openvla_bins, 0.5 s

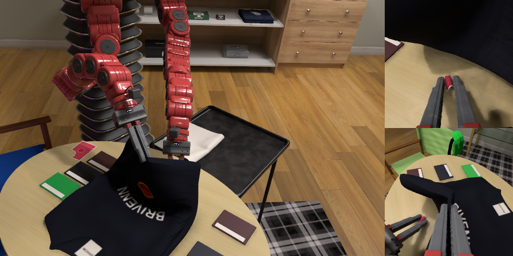R -124 77 880, 38 92 -12, -84 29 -47, 5. L -54 176 987, -5 98 -19, -100 -6 -2, 16. Camera 1535, 6 -81 -58

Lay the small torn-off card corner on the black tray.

128 128 128 128 128 128 22 129 101 128 128 128 128 50
